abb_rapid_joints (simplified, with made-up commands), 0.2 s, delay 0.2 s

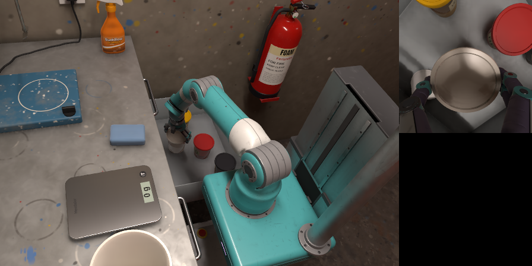R joints 77 86 64 -31 29 156, 129 -482 155, -14 -16 -98, -77 64 0, 88, tips 0 -53 123, 10 50 124, -10 49 124. Torso joints 501. Camera 454 404 1288, -28 -59 -76, -95 29 13
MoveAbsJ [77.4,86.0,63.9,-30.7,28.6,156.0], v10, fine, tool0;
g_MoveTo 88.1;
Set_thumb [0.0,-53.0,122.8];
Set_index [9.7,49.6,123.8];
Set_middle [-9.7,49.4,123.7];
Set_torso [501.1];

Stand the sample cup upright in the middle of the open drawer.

MoveAbsJ [77.5,95.6,52.2,-28.1,31.1,151.9], v300, fine, tool0;
g_MoveTo 73.3;
Set_thumb [0.0,-38.4,124.4];
Set_index [9.7,38.6,124.9];
Set_middle [-9.7,38.7,124.8];
